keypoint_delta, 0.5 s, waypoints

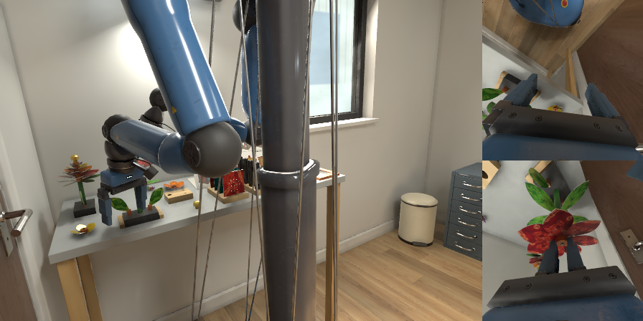R -369 183 858, -54 84 -5, 9 0 -100, 19. L -328 281 670, -15 98 9, -52 0 -86, 94. Base. Camera 393, -1 23 97, 100 6 0

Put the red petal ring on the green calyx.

R493537500512506481508506519 L501500500499499500499499500 B500501500
